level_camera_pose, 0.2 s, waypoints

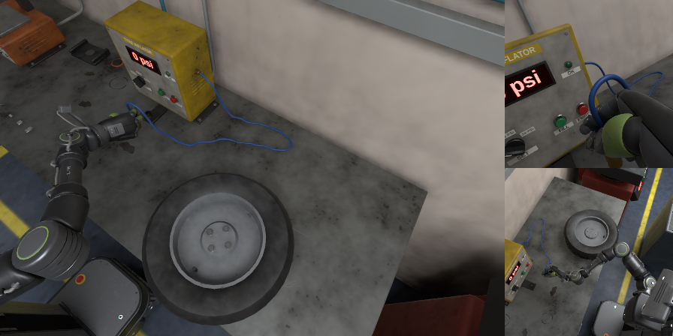R -388 654 578, -15 48 86, 99 0 17, 0, tips 9 53 109, 24 64 112, 3 68 114, -12 46 56, -25 45 51. Camera 817, 0 87 50, 100 0 0
R403663394485548586599500517000t500500500i500500500m500500500r500500500l500500500

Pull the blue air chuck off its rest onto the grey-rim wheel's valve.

R409662382472549583595500532000t515535475i500492499m503477491
